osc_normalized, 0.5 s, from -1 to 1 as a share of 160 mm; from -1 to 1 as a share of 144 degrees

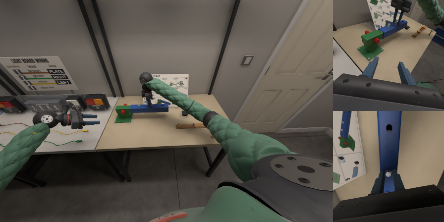R 828 -174 141, 0 0 -100, -99 10 0, 23. L 751 183 181, 23 -82 -52, -96 -27 0, 55. Camera 141 -31 677, 69 -29 -66, -39 -92 0

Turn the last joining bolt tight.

[0.002, 0.004, 0.000, 0.000, -0.001, 0.206, 0.58, 0.004, 0.002, -0.003, 0.000, 0.000, 0.000, 0.00]
